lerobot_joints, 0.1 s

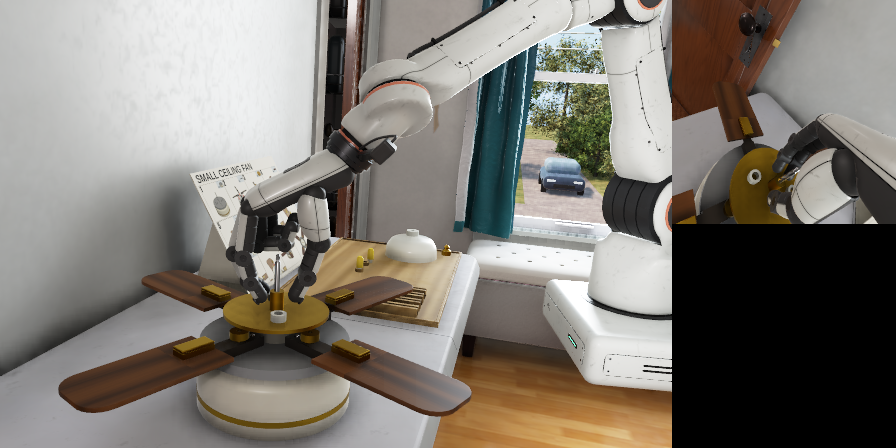R joints -31 17 103 -44 34 44, 639 298 163, 2 0 -100, 100 7 2, 25, tips 21 43 176, 34 89 178, 9 90 178, -14 57 94, -30 56 84. Torso joints 417. Base. Camera 497 1046 432, 9 -97 -23, -99 -10 5
{"j1.pos": -31.0, "j2.pos": 16.8, "j3.pos": 103.4, "j4.pos": -43.6, "j5.pos": 33.7, "j6.pos": 44.4, "grip.pos": 19, "thumb_x.pos": 21.2, "thumb_y.pos": 42.8, "thumb_z.pos": 176.5, "index_x.pos": 34.2, "index_y.pos": 89.4, "index_z.pos": 177.9, "middle_x.pos": 8.9, "middle_y.pos": 89.8, "middle_z.pos": 177.7, "ring_x.pos": -13.9, "ring_y.pos": 57.2, "ring_z.pos": 93.8, "little_x.pos": -30.2, "little_y.pos": 55.7, "little_z.pos": 84.0, "t1.pos": 416.7, "forward.pos": 0.0, "left.pos": 0.0, "turn_left.pos": 0.0}

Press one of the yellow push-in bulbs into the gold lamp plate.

{"j1.pos": -31.0, "j2.pos": 15.2, "j3.pos": 101.7, "j4.pos": -41.4, "j5.pos": 37.0, "j6.pos": 39.9, "grip.pos": 19, "thumb_x.pos": 21.4, "thumb_y.pos": 42.4, "thumb_z.pos": 176.4, "index_x.pos": 34.2, "index_y.pos": 89.5, "index_z.pos": 177.9, "middle_x.pos": 8.8, "middle_y.pos": 89.9, "middle_z.pos": 177.7, "ring_x.pos": -14.0, "ring_y.pos": 57.3, "ring_z.pos": 93.8, "little_x.pos": -29.8, "little_y.pos": 55.5, "little_z.pos": 83.9, "t1.pos": 416.7, "forward.pos": 0.0, "left.pos": 0.0, "turn_left.pos": 0.0}
